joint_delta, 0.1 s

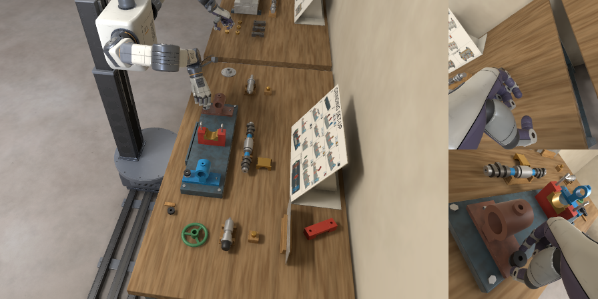R joints 116 35 -131 132 -109 90 -27, 425 -220 68, 0 0 -100, 52 -85 0, 16, tips 16 24 125, 16 65 126, 7 45 69, -10 42 61, -21 41 56. L joints 120 85 -119 138 57 -78 76, 430 343 131, 0 -1 -100, -94 -34 0, 19, tips 17 -23 107, 17 -71 108, 6 -43 75, -10 -40 66, -21 -39 59. Torso joints 638. Base. Camera 690 -1462 1145, -10 67 -74, 99 14 0

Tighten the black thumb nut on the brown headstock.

R500500500499500500500502t492499500i507501500m500500499r500500500l500500500 L500500500500500500500501t500500500i500500500m500500499r500500500l500500500 B500500500
